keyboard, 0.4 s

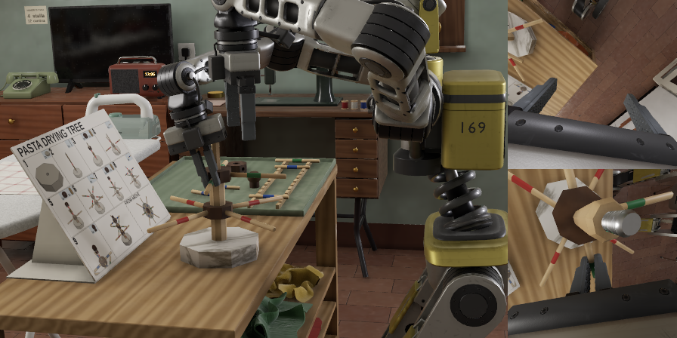R -100 415 1596, 26 97 -3, 96 -26 -8, 9. L -31 256 1327, 0 100 0, 22 0 -98, 110. Base. Camera 1391, -1 24 97, 100 4 0

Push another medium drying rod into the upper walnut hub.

R> d1 r1 s2 x9
